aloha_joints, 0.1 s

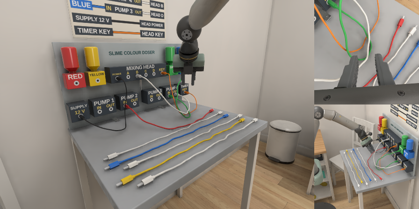R joints 2 19 2 108 -45 37 81, 592 -95 178, 37 -41 -83, -75 -67 0, 26. Torso joints 432. Camera 127 422 287, 76 -58 -28, -61 -79 -4
[0.042, 0.330, 0.042, 1.888, -0.777, 0.651, 1.407, 0.24, 0.432]

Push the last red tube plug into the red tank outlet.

[0.120, 0.363, 0.034, 1.866, -0.780, 0.665, 1.437, 0.24, 0.432]
